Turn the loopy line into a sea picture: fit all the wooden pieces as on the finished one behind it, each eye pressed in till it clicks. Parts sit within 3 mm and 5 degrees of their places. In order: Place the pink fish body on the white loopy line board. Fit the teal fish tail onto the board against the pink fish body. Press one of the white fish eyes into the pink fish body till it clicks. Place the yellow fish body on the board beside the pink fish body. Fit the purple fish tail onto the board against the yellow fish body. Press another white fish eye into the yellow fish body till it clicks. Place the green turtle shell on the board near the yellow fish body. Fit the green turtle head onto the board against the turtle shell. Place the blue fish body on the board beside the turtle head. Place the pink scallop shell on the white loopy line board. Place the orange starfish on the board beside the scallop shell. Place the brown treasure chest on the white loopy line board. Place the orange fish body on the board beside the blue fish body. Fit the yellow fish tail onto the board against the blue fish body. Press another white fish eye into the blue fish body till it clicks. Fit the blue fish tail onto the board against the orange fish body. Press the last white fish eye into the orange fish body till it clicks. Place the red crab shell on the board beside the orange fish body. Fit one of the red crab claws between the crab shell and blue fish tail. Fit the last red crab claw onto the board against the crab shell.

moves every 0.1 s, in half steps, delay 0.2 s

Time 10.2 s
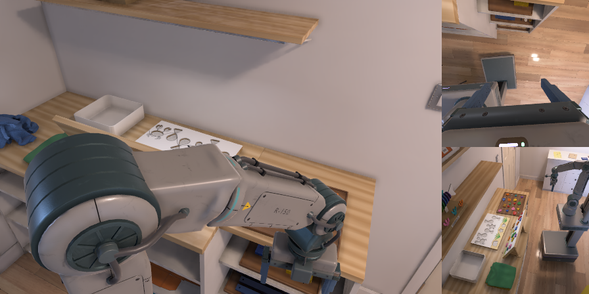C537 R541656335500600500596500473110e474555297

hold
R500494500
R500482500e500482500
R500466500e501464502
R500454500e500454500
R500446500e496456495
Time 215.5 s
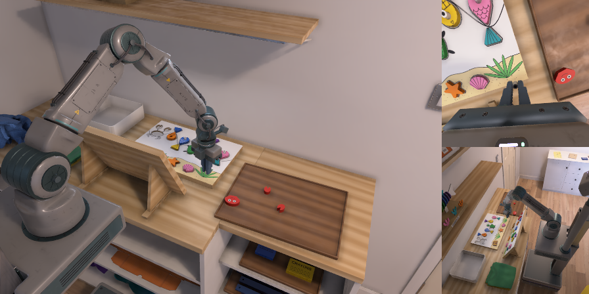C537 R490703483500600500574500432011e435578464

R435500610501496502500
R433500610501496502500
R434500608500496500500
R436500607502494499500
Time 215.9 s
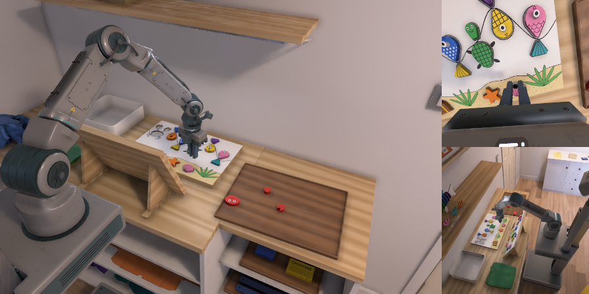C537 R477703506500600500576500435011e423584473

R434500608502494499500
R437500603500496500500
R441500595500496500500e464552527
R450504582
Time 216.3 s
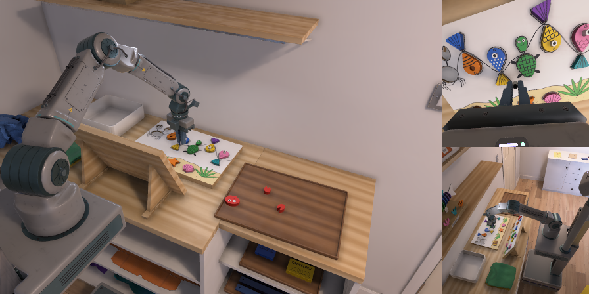C537 R462703531500600500578500438011e414592479

R460508562502496499500
R475510541
R486508523
R495504510
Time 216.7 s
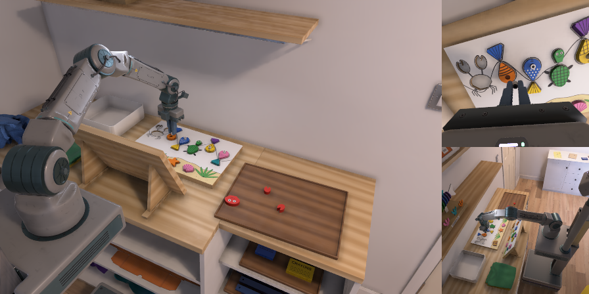C537 R454704544500600500580500440011e410601483

R499502502
hold
hold
hold
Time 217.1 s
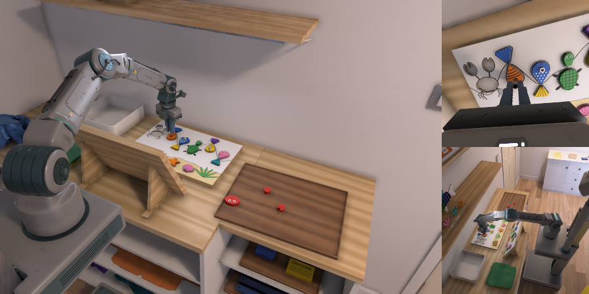C537 R453705546500600500580500440011e410603483

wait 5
R500506500
R499514498
R501518498
R501514498
R500510500
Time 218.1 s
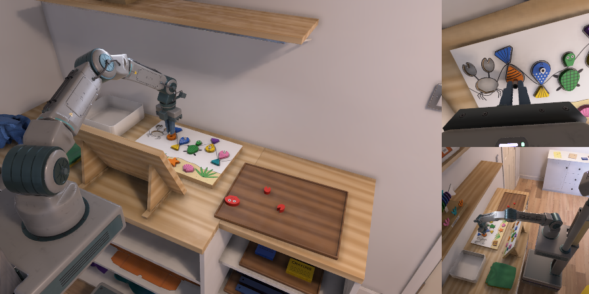C537 R453707546500600500580500440011e410604484

R500510500500498500500
R500512500498484501500
R500512500498468501500
R500512500500462500500
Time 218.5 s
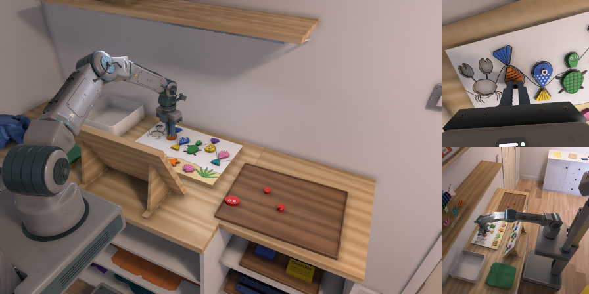C537 R453709546500600500583500443011e411605484

R502512499500466500500
R502510499500492500500
R500510500500522500500
R500510500500536500500
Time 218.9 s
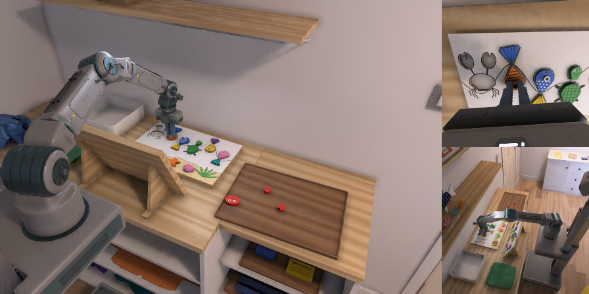C537 R453710546500600500592500462011e412605484

R500510500500540500500
R500506500500540500500
R500506500500538500500
R500506500500524500500
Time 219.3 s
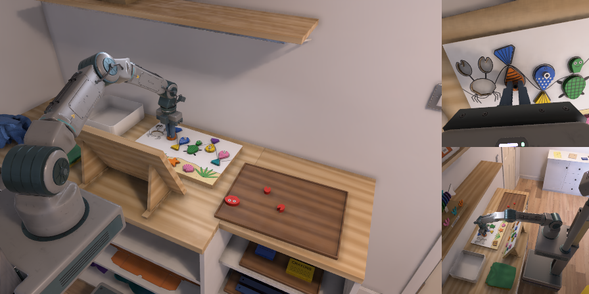C537 R453711546500600500580500440011e411606484

R500506500500510500500
hold
hold
R499500498e494502502
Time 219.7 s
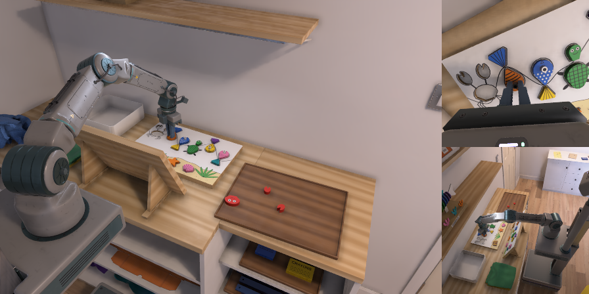C537 R453711546500600500571500429011e410607484

R499496498e490500501
Re496498499
R500496500
R501500502
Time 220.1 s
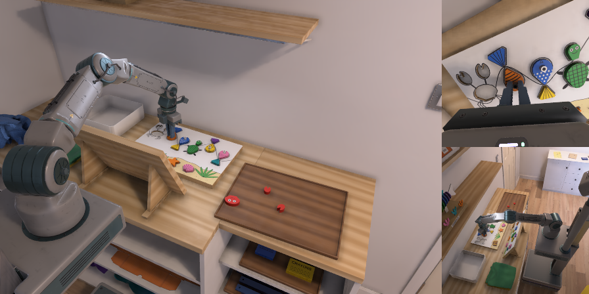C537 R453710546500600500570500429011e409607484

R501504502
hold
hold
R500502500500500500539
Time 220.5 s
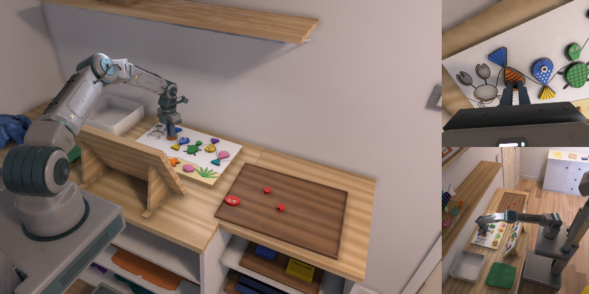C537 R453711546500600500570500429011e410607485

hold
hold
R500500500
hold
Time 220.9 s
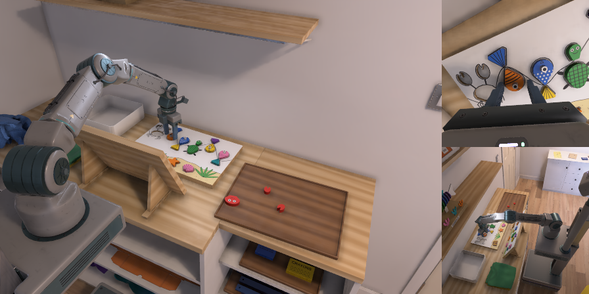C537 R453711546500600500570500429050e410607485

R500494500
R501488498
R505480490500502500500
R515474479500506500500
R536476452500516500500
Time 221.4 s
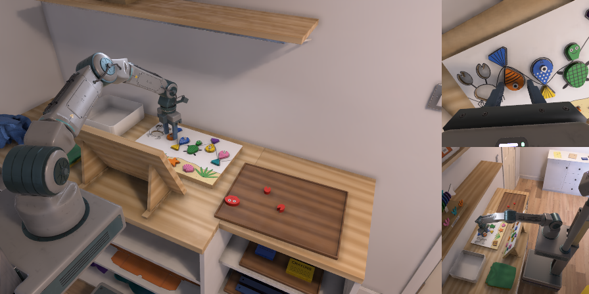C537 R453709546500600500570500429050e409605484

R555482425500524500500
R569490404500530500500
R575496396500534500500e530458481
R576500393500536500500e535464479
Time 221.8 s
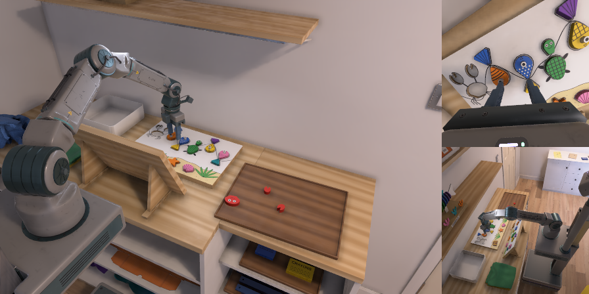C537 R463705531500600500558500419050e413595480

R576500393500534500500e542472479
R576500393500534500500
R576500393500534500500
R576500391500534500500
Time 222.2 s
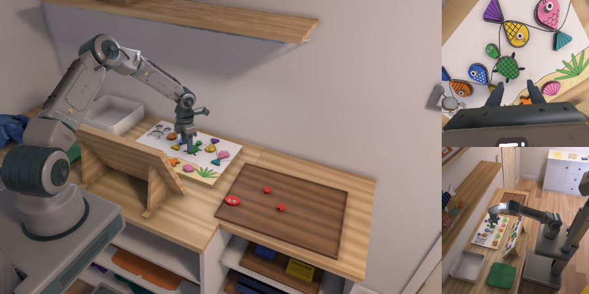C537 R477705511500600500539500408050e421588476

R576500391500534500500
R576498391498534501500e555494475
R576500393498534501500e555500475
R574502394500534500500e560502469
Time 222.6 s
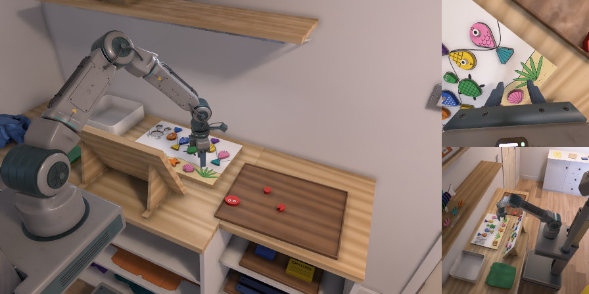C537 R492705489500600501514501401050e434585469

R574502394500534500500e561504467
R568504400500530500500e559508467
R561510413500526500500e554514471
R548516431500522500500
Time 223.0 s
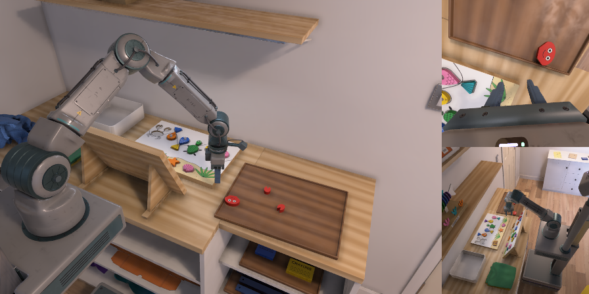C537 R510705464500600500487500401050e446586462

R534516452500516500500
R519514473499508498500
R509508487499504498500
hold
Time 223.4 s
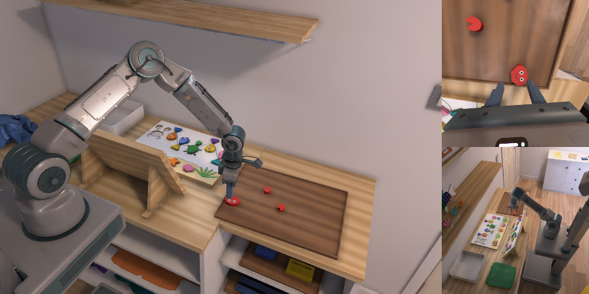C537 R517709452500600500475500403050e454589458

hold
hold
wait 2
R499510498
R499520496
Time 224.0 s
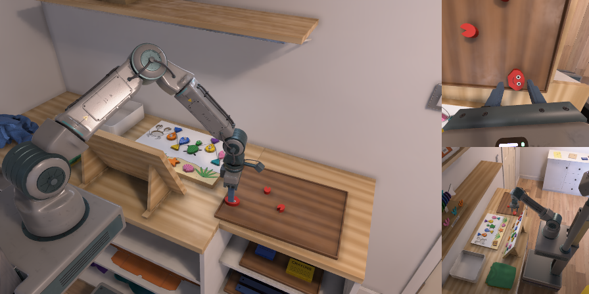C537 R518709452500600500474500403050e454590458

R499528496500502500500
R499528498
R500522500
R500512500
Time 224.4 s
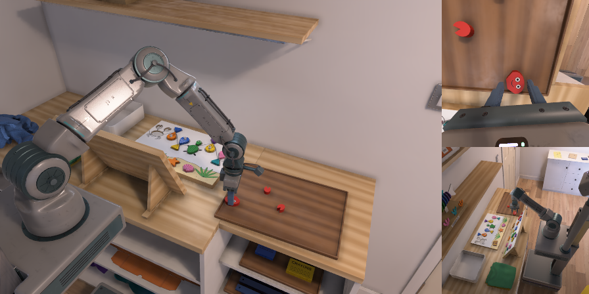C537 R517714451500600500473500404050e456593458

hold
R500502500
hold
R500500500
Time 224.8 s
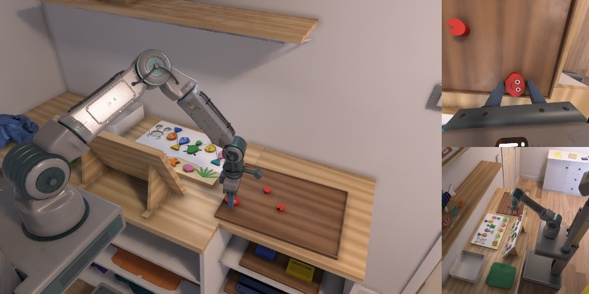C537 R517716451500600500473500404050e457594458

R500498500500500500460
R500498500500500500460
R500500500500500500460
R500500500500500500490
R500500500500500500490
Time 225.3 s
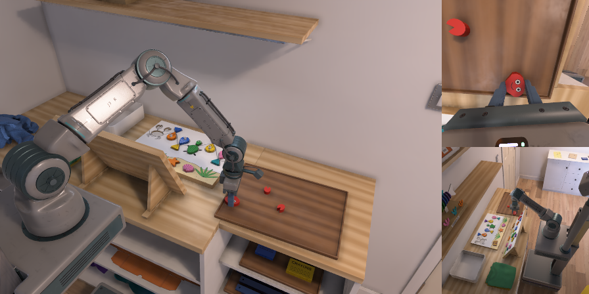C537 R517716451500600500473500404039e457594458

R500494500500500500490
R498486501
R494470506500494500500
R486456517500486500500
R470450538500470500500
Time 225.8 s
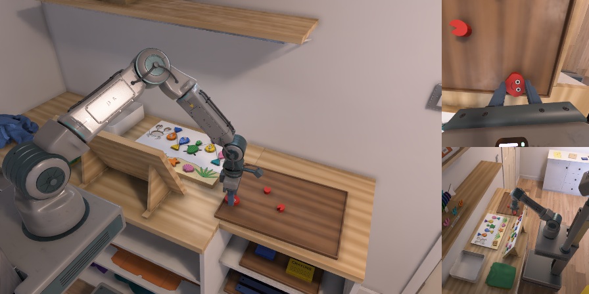C537 R517713452500600500475500403039e455591458

R453456560498452501500
R440470577498440501500
R433486583498434501500e448478522
R432494585500432500500e452484521
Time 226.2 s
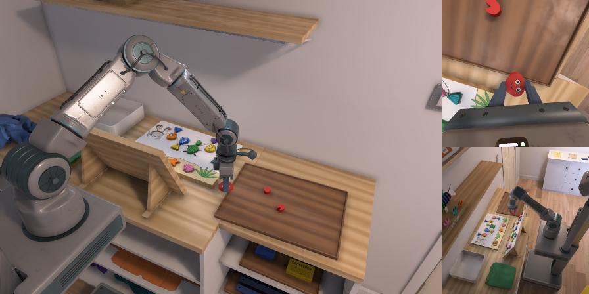C537 R508704463500600500506500400039e446583460

R430500588501430502500e456490520
R430500588501430502500
R432500585500432500500
R432500585500432500500
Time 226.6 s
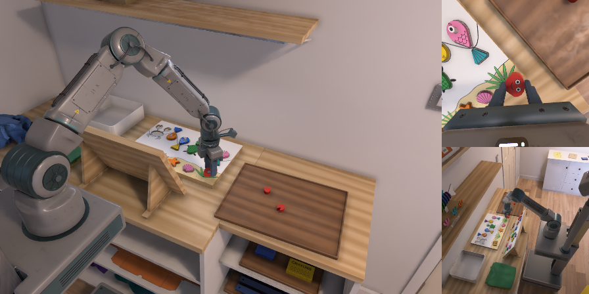C537 R494703482500600500555500416039e437580465

R430500588500432500500
R430500588500430500500
R430500586500430500500
R432500585500432500500
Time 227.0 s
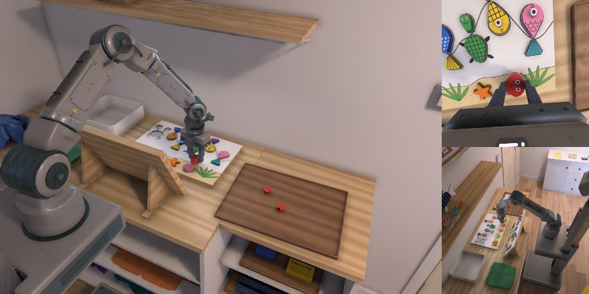C537 R477703503500600500592500460039e429580468

R432500585500432500500
R432500585500432500500e467520522
R430500586500432500500
R430500586500430500500
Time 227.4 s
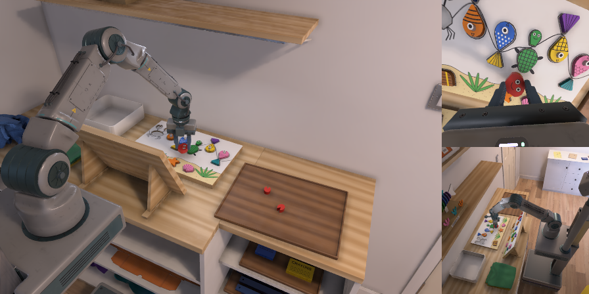C537 R465703518500600500600500503039e422583472

R432500585500430500500
R432500585500432500500
R432502585500432500500
R436502580500436500500
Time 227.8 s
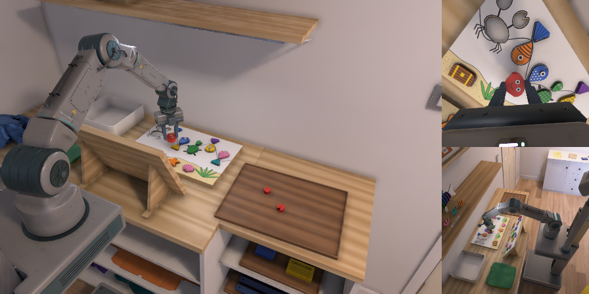C537 R449703539500600500582500557039e418590477

R442504572502442499500
R455510558502454499500
R467514541500466500500
R480514525500480500500
